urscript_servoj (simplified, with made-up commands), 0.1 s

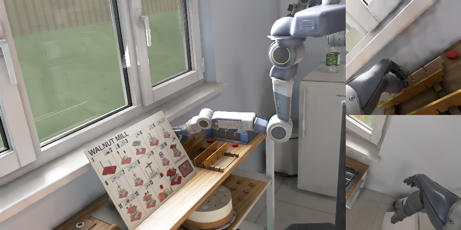R joints 74 84 -49 100 77 -96 18, 460 -374 422, 0 0 -100, 100 0 0, 96, tips 15 -12 123, 21 106 124, 4 106 125, -13 107 122, -28 104 102. L joints 11 9 17 83 16 -37 -22, 552 375 48, 33 8 -94, -91 -23 -34, 0, tips 15 -39 125, 24 -54 125, 6 -55 125, -10 -40 60, -21 -40 54. Torso joints 616. Base. Camera -590 1290 706, 74 -59 -33, -65 -75 -10
right: servoj([1.2992, 1.4731, -0.8622, 1.7506, 1.3463, -1.6787, 0.3207])
right: rq_move(0)
right: set_thumb([0.015, -0.012, 0.123])
right: set_index([0.021, 0.106, 0.124])
right: set_middle([0.004, 0.106, 0.125])
right: set_ring([-0.013, 0.107, 0.122])
right: set_little([-0.028, 0.104, 0.102])
left: servoj([0.1864, 0.1589, 0.2914, 1.4450, 0.2802, -0.6433, -0.3846])
left: rq_move(255)
left: set_thumb([0.015, -0.039, 0.125])
left: set_index([0.024, -0.054, 0.125])
left: set_middle([0.006, -0.055, 0.125])
left: set_ring([-0.010, -0.040, 0.060])
left: set_little([-0.021, -0.040, 0.054])
set_torso([0.616])
set_base([0.000, 0.000, 0.0000])

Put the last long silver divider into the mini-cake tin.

left: servoj([0.1858, 0.1607, 0.2920, 1.4664, 0.2721, -0.6635, -0.3748])
left: set_thumb([0.016, -0.051, 0.121])
left: set_index([0.023, -0.050, 0.124])
left: set_middle([0.005, -0.050, 0.123])
left: set_ring([-0.010, -0.040, 0.057])
left: set_little([-0.021, -0.040, 0.053])
set_base([0.000, 0.000, 0.0001])
